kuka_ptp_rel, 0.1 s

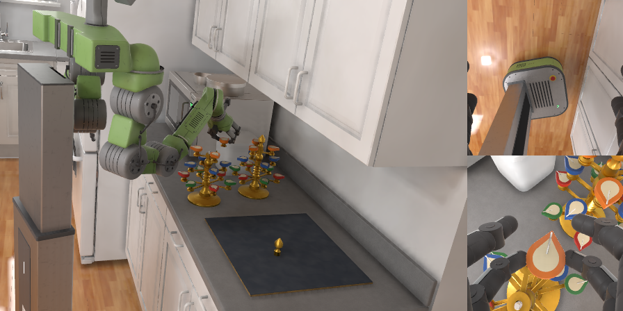R joints -24 -14 77 63 36 -98 113, 588 58 263, 59 38 -71, 54 -84 0, 46, tips 18 -31 147, 18 31 147, -18 24 146, -18 -24 146. L joints 76 -41 96 57 122 145 -146, 164 533 127, 0 0 -100, 98 -21 0, 126, tips 18 74 147, 18 -74 147, -18 -74 147, -18 74 147. Torso joints 830. Base. Camera -548 -1490 893, 57 74 -35, 81 -57 13

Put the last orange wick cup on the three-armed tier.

R: PTP_REL {A1 -0.82, A2 0.69, A3 -0.39, A4 -0.65, A5 -0.01, A6 0.46, A7 -0.34}
R: GRIP(45.8)
L: PTP_REL {A1 0.05, A2 -0.10, A3 0.05, A4 0.07, A5 0.01, A6 0.00, A7 -0.05}
